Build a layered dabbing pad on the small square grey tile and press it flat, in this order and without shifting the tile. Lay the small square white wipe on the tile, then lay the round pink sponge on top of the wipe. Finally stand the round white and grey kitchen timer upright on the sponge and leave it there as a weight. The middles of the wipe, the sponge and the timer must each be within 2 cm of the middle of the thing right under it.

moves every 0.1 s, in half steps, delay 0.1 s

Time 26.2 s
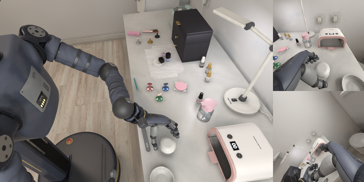C549 R489612276541505591589521459096t515488623i521606624m504606625r487607622l472604602e403668269 L515654323525585455413500451079t515501625i521406626m504407625r488406621l472406607e455637405

L506530490t500490501i500504501m500504500e495508494
L504524494t500498500i500500499m500501500e496506495
L502518495t500492500i500504500m500502500
L501510497t500503499i500497499m500499500
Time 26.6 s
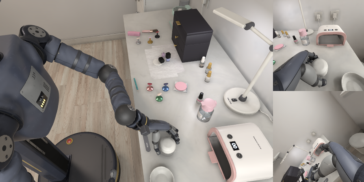C549 R489612276541505591589521459096t515488623i521606624m504606625r487607622l472604602e403668269 L517661321526585455413500451070t515494625i521409626m504409625r488407621l472406607e453639404

Lt500504499i500499500m500498500
hold
hold
Lt500495500i500503500m500504500r500505500l500504501
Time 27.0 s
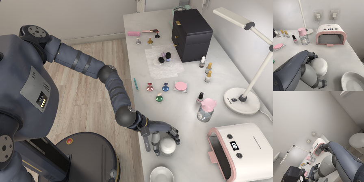C549 R489612276541505591589521459096t515488623i521606624m504606625r487607622l472604602e403668269 L517662321526585455413500451075t515498624i521408626m504408625r488407621l472406607e453639404

Li500504500m500505500l500505502
Lt500494500i500504500m500505500r500505500l500505501
Lt500495500i500504500m500505500r500505500l500503500
Lt500495500i500504500m500505500r500505500l500503500
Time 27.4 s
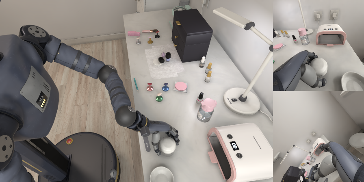C549 R489612276541505591589521459096t515488623i521606624m504606625r487607622l472604602e403668269 L517661321526585455413500451065t515492624i521412626m504413625r488412621l472413610e453639404

Lt500495500i500504500m500505500r500505500l500504500
Lt500501500i500504500m500501500r500505500l500504500
Lt500501500i500504500r500505500l500504500
Li500505500r500505500l500504500
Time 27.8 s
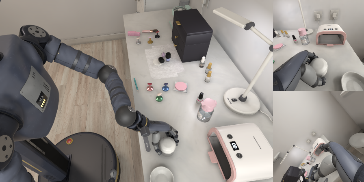C549 R489612276541505591589521459096t515488623i521606624m504606625r487607622l472604602e403668269 L517661321526585455413500451059t515490624i521417626m504416625r488419621l472418609e453639404

Lt500495500i500501500m500501500r500502500l500501500
Lt501488500i500503500m500503500
Lt501481498i500506499m500505499
L500498500t501482498i500508499
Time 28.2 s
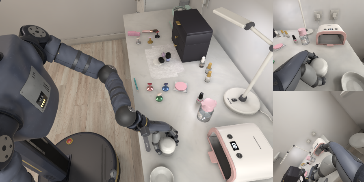C549 R489612276541505591589521459096t515488623i521606624m504606625r487607622l472604602e403668269 L517661321526585455413500451056t515488625i521417626m504416625r488421621l472420610e453639404

L500494500t501482498i500510499m500507499r500502500l500502500
L500486500i500511499r500503500
L500476500
L500468500
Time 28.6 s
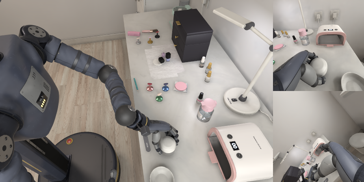C549 R489612276541505591589521459096t515488623i521606624m504606625r487607622l472604602e403668269 L517660321526585455413500450056t515488625i521418625m504417625r488422622l472421609e453639404

L498458501e520472504
L498456501e527460510
L501472502e519472507
L500490500e505492502
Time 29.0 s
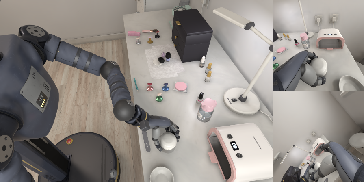C549 R489612276541505591589521459096t515488623i521606624m504606625r487607622l472604602e403668269 L517652321526585455413500451056t515488625i521418625m504417625r488422622l472422609e457633404

hold
hold
L505492515500498500500
L511488532
L516488548500496500500
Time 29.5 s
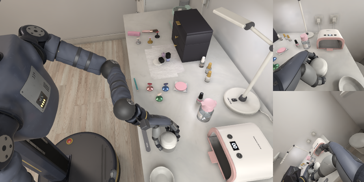C549 R489612276541505591589521459096t515488623i521606624m504606625r487607622l472604602e403668269 L517651322526585455413500450056t515488625i521418625m504417625r488422622l472422609e458632405

L519490559500496500500e499494545
L523492571500494500500e497494555
L526494583500492500500t500482497r500503500e492496559
L529496590500490500500e489496561
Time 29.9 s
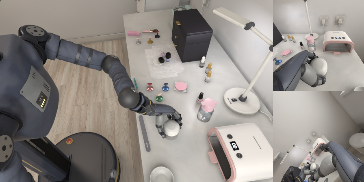C549 R489612276541505591589521459096t515488623i521606624m504606625r487607622l472604602e403668269 L521649334527585456415500447056t515488625i521418625m504417625r488422622l472422609e457631415

L531498594500488500500e486496560
L532500596500488500500e484496560
L532502596500488500500e482494560
L533502597500488500500e480494556
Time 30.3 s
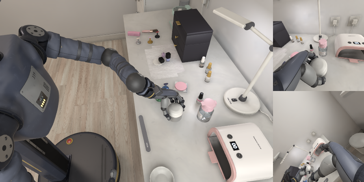C549 R489612276541505591589521459096t515488623i521606624m504606625r487607622l472604602e403668269 L528649354531585458420500441056t515488624i521418625m504417625r488422622l472422609e455631428

L531504598500488500500e478494552
L530508596500490500500e477492550
L531508594500494500500e477492549
L530510592500496500500e477492544
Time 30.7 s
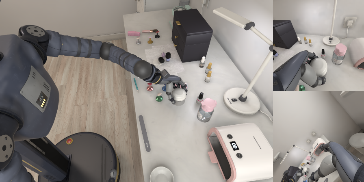C549 R489612276541505591589521459096t515488623i521606624m504606625r487607622l472604602e403668269 L536650378534585460425499434056t515488624i521418625m504417625r488422622l472422609e449629442

L529512586e479492539
L526514574e480492534
L521516563
L514518549
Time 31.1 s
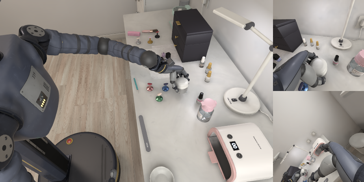C549 R489612276541505591589521459096t515488623i521606624m504606625r487607622l472604602e403668269 L542653394535585461426499433056t515488624i521418625m504417625r488422622l472422609e446627448

L511518537
L507518523
L503516512
hold
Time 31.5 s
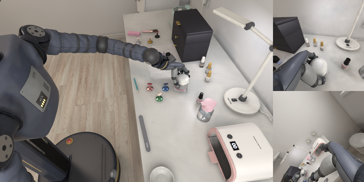C549 R489612276541505591589521459096t515488623i521606624m504606625r487607622l472604602e403668269 L545657402535585461426499433056t515488624i521418625m504417625r488422622l472422609e443628450

L500502500
hold
hold
Lt499487499i499508500m501505500
